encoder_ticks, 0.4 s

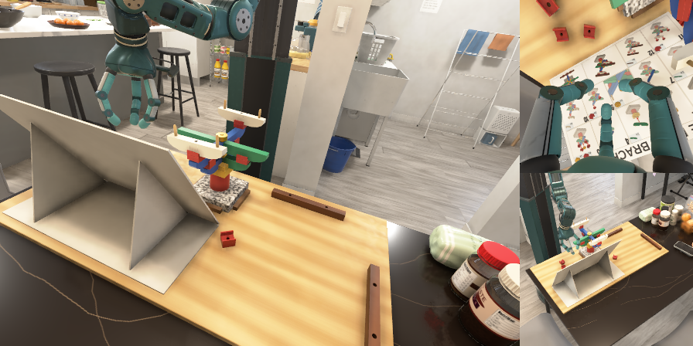R joints 44 23 81 -22 -113 -56, 398 -318 207, 32 -5 -94, 94 13 31, 44, tips 0 -31 153, 26 15 153, -26 15 152. Torso joints 831. Base. Camera 955 -104 444, -83 13 -54, 8 99 12
2547,2313,2972,1803,757,1408,44,0,-31,153,26,15,153,-26,15,152,831,0,0,2048

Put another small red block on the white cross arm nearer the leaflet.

2588,2368,2858,2035,760,1876,44,0,-31,153,26,16,153,-26,15,153,831,0,0,2048
